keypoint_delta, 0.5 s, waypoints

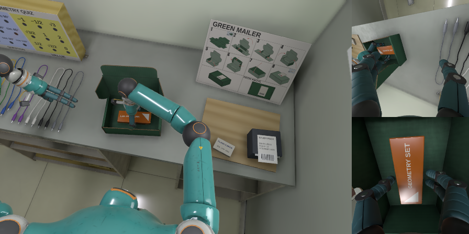R -157 984 455, -2 100 -2, 5 2 100, 65, tips 0 -42 145, 12 40 147, -12 40 146. L -422 832 448, 44 90 -3, -85 43 32, 125, tips 0 72 146, 12 -70 147, -12 -70 146. Base. Camera 1855, 2 91 42, 100 -3 0

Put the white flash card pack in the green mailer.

R502430496500500495500500504t500499500i500500500m500500500 L500500500496502501504498499t500500500i500500500m500500500 B500500500
